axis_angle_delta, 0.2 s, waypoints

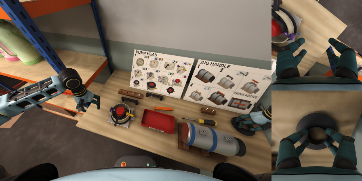R 323 -680 24, 0 0 -100, -29 -96 0, 44, tips 19 -30 130, 19 30 131, -19 30 131, -19 -30 131. L 399 258 125, 1 0 -100, -23 97 0, 59, tips 19 38 131, 19 -38 131, -19 -38 131, -19 38 131. Base. Camera 129 -1 598, 64 0 -77, 0 -100 0

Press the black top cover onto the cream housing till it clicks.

right position: 1.0 3.0 5.0; rotation: 0.64 -0.21 0.74 0.5; gripper: 2.9; thumb: 0.0 0.8 -0.1; index: 0.0 -1.3 -0.2; middle: 0.0 -1.3 -0.2; ring: 0.0 1.3 -0.2
left position: 0.0 0.0 0.0; gripper: 6.0; thumb: 0.0 0.0 0.0; index: 0.0 0.0 0.0; middle: 0.0 0.0 0.0; ring: 0.0 0.0 0.0
base: -0.1 0.0 -0.1
